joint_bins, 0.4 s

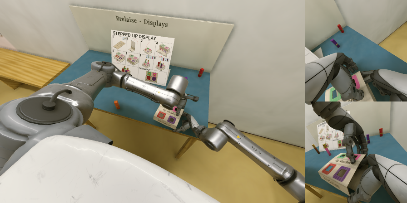R joints 34 40 -63 109 -146 31 -100, 444 58 18, -21 72 -66, 97 23 -5, 90, tips 11 5 134, 26 112 135, 15 110 134, -11 35 73. L joints 51 43 -74 125 40 -83 95, 509 62 68, -29 -14 -95, -95 -1 30, 63, tips 12 -11 134, 24 -90 136, 7 -91 135, -11 -91 131. Torso joints 778. Base. Camera 116 34 648, 52 28 -81, 48 -88 0

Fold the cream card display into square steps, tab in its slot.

128 128 128 128 128 128 128 215 129 131 127 128 128 128 128 128 128 128 128 128 128 129 128 131 128 126 129 168 127 130 128 128 126 128 128 128 128 128 126 128 128 128 128 128
